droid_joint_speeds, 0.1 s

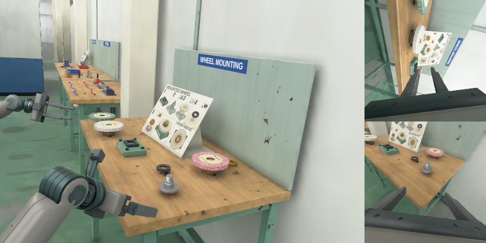R joints 1 45 21 126 -118 73 -4, 578 -431 59, 78 29 -56, 35 -94 0, 128. L joints 16 47 -3 112 -96 40 -93, 679 306 132, 77 -63 -13, 34 23 91, 38. Torso joints 633. Base. Camera 212 -1017 490, 64 72 -26, 76 -65 7

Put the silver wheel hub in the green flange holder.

[0.00, 0.00, 0.00, 0.00, 0.00, 0.00, 0.00, 0.00, 0.01, -0.18, -0.06, -0.42, 0.14, -0.30, -1.07, 0.70, 0.000, 0.000, 0.000, 0.00]
